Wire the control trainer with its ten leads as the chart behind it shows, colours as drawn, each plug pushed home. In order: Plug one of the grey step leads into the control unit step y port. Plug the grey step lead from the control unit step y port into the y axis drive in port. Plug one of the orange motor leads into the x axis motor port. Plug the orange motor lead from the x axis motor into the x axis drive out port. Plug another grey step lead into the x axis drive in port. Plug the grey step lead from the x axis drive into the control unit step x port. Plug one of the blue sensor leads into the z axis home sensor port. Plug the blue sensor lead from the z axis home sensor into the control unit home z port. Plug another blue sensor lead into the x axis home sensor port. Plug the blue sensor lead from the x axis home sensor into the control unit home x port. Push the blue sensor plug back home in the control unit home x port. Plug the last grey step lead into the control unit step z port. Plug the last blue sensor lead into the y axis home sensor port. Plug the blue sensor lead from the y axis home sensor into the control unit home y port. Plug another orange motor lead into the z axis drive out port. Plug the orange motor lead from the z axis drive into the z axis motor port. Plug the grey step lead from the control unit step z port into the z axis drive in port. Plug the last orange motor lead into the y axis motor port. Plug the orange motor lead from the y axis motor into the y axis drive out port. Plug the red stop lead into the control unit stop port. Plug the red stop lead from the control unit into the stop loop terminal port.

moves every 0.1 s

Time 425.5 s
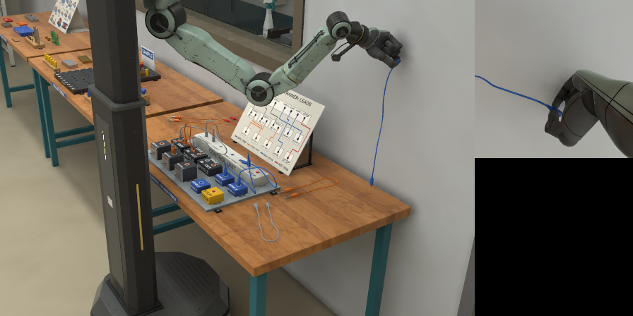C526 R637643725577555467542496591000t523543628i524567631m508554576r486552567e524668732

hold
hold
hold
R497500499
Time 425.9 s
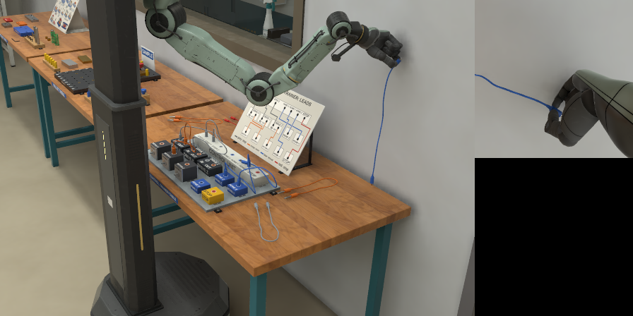C526 R637643725577555467542496591000t523543628i524567631m508554576r486552567e524668732

R495500497499500499500
R493501494499501498500
R492502492
R490501489499502499500
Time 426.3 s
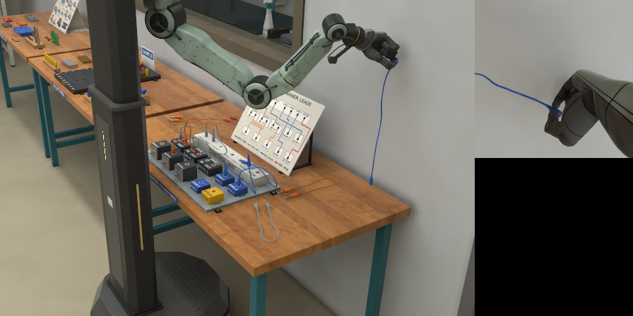C526 R634643722577553465543496590000t523543628i524567631m508554576r486552567e522671731

R487501486498502498500
R484502483498502498500
R482502480498503497500
R479502477497504497500
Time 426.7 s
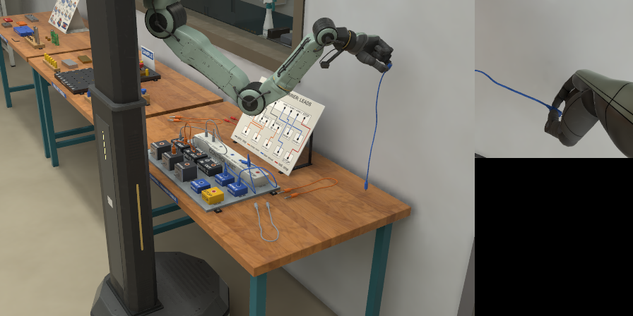C526 R627644714578549461547497588000t523543628i524567631m508554576r486552567e517676728

R476502474497504497500
R474503472496504498500
R472504469496504498500
R472507469496504498500
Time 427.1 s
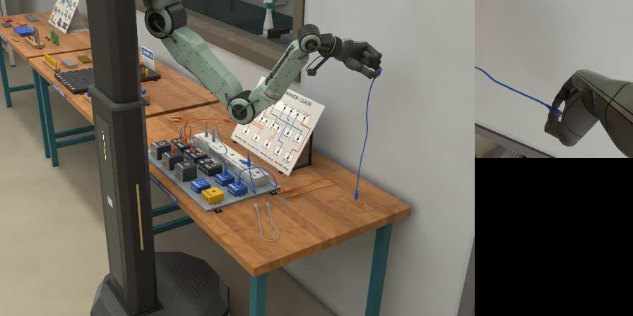C526 R615645700577543453552500586000t523543628i524567631m508554576r486552567e510682724

R472509470496504498500
R473511472497504499500
R473513474497504500500
R472516476496503501500
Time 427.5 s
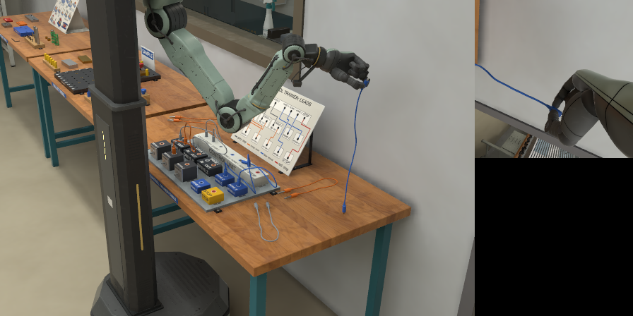C526 R603650688575539447556503582000t523543628i524567631m508554576r486552567e500689720

R471517479496503501500
R470519481497503501500
R470521484497503502500t501510496
R470524487498502503500
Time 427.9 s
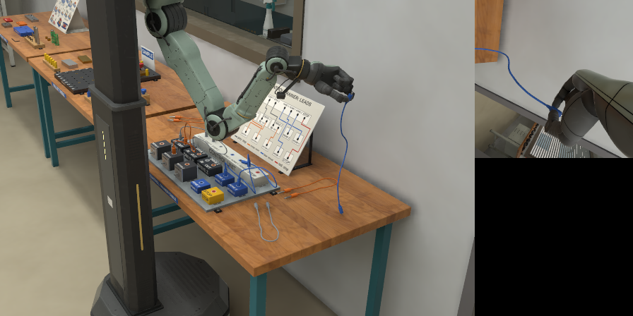C526 R590659680573538442559508580000t523542628i524567631m508554576r486552567e490696720

R470526489498502503500
R469529490499502503500
R468530493499502504500
R467530495499502504500
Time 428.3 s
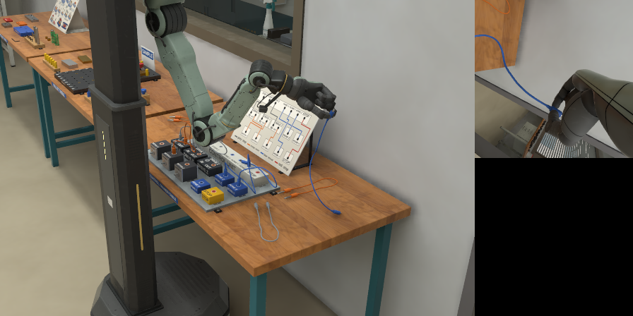C526 R575672676569540440561513578000t523542628i524567631m508554576r486552567e478703723

R466530497499502504500
R465530500500502504500
R465530502500502504500
R467531504501502504500
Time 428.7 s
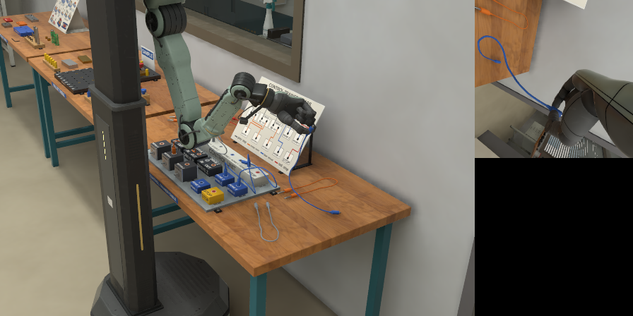C526 R560686675565543438562516577000t523542628i524567631m508554576r486552567e465710731

R471531507501501505500
R475532510502499505500
R478532513502498505500
R482533516503498505500
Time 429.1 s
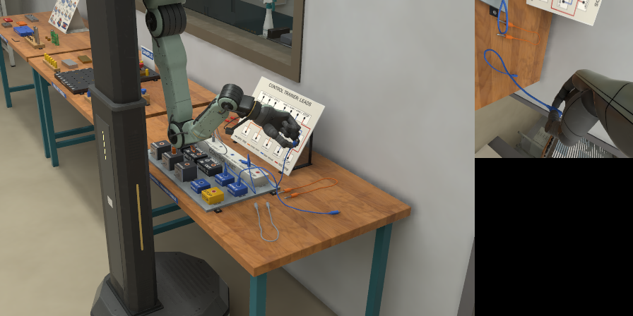C526 R549700680563549440559519578000t523542628i524567631m508554576r486552567e454714740

R487533518504497506500
R493533519504496506500
R498534520505495506500
R504534519505494506500
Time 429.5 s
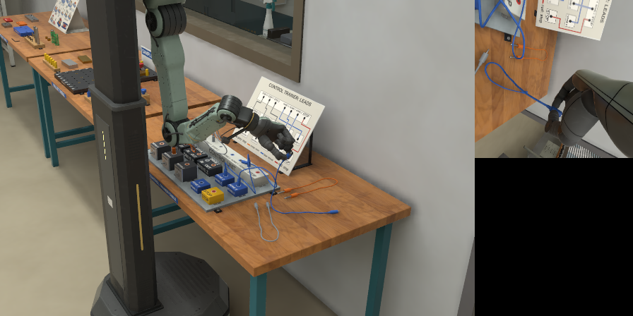C526 R546715689562558448553518583000t523542628i524567631m508554576r486552567e448716747

R508534518506494507500
R513534515507494507500
R518534512507494507500
R521533508508494508500
